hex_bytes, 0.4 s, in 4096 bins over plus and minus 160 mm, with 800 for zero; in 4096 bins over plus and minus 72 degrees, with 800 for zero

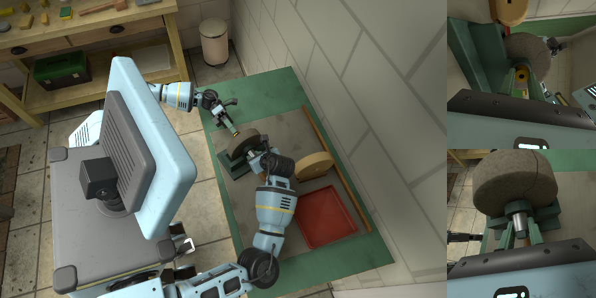R 59 947 490, -35 74 57, 85 0 53, 27. L -9 943 598, 53 0 -85, -26 -95 -16, 27. Base. Camera 1922, -5 87 48, 100 6 0

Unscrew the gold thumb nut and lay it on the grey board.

800800800800800800FF280A7FF7F4802801359CD5800800800
